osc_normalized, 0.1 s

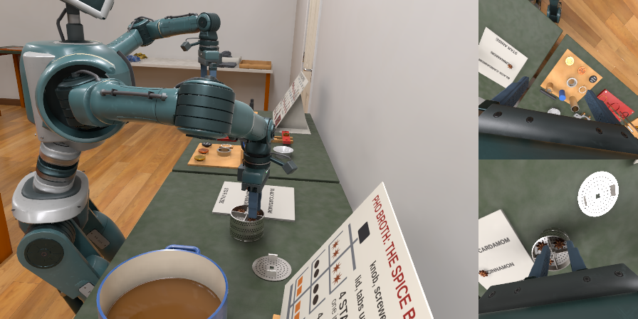R 421 -262 86, 0 -1 -100, -56 -83 0, 33. L 424 240 310, 0 0 -100, 0 100 0, 110. Base. Camera 100 -1020 531, 32 88 -36, 95 -32 4

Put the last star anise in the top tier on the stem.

[0.047, 0.100, 0.030, 0.000, 0.000, 0.000, 0.31, 0.000, 0.000, 0.000, 0.000, 0.000, 0.000, -1.00, 0.000, 0.000, 0.000]
